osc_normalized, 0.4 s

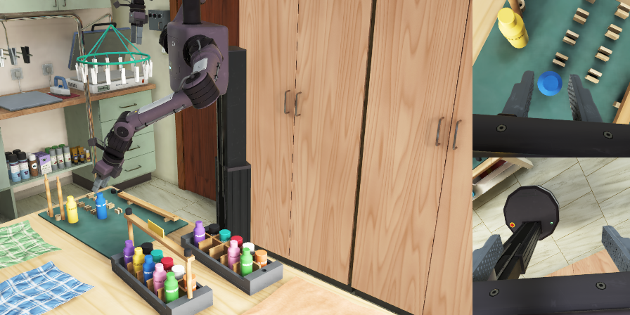R 223 -283 565, 12 6 -99, 2 -100 -6, 110. L 488 242 132, 36 -34 -87, -68 -73 0, 37. Base. Camera 636 1920 827, -35 -87 -34, -93 37 0

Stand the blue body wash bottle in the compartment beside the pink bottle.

[0.000, 0.000, 0.000, 0.000, 0.000, 0.000, -1.00, -0.004, 0.001, -0.127, 0.000, 0.000, 0.000, 0.32, 0.000, 0.000, 0.000]
